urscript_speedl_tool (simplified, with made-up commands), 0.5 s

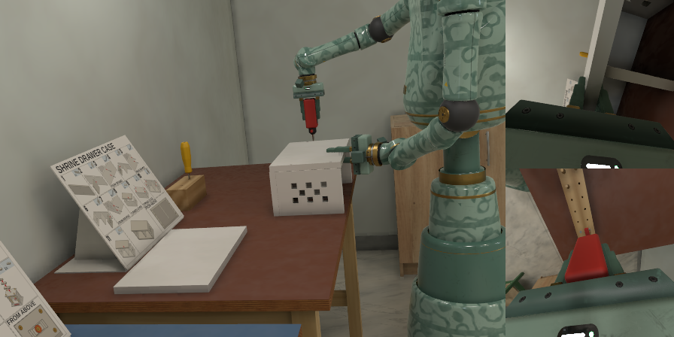R 186 298 2236, 1 100 0, -98 0 21, 42. L 197 358 1771, -88 0 48, 0 100 0, 17. Base. Camera 1297, -2 21 98, 99 11 0

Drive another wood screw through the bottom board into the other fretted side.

right: speedl(in_tool([0.008, -0.002, -0.141, 0.00, 0.00, 0.00]), a=5)
right: rq_move(181)
left: speedl(in_tool([0.000, 0.000, 0.000, 0.00, 0.00, 0.00]), a=5)
left: rq_move(255)
set_base([0.000, 0.000, 0.000])
